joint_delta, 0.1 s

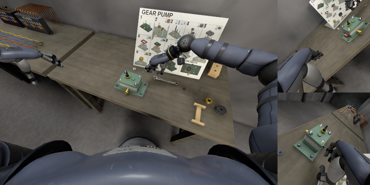R joints 85 41 -94 92 116 -52 -40, 527 -81 961, -7 8 -99, 16 99 7, 16, tips 17 25 107, 17 68 107, 6 43 74, -10 40 66, -21 39 59. L joints 80 101 -66 120 105 -64 -10, 400 399 1093, 0 0 -100, -87 50 0, 96, tips 15 12 123, 21 -106 124, 4 -106 125, -13 -107 122, -28 -104 102. Torso joints 708. Base. Head 1 58. Camera 119 2 1404, 52 1 -85, 2 -100 0

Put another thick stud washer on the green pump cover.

R494574494527512486445501t500500500i500500500m500500500r500500500l501500500 L500500500500499501500500 B500500500
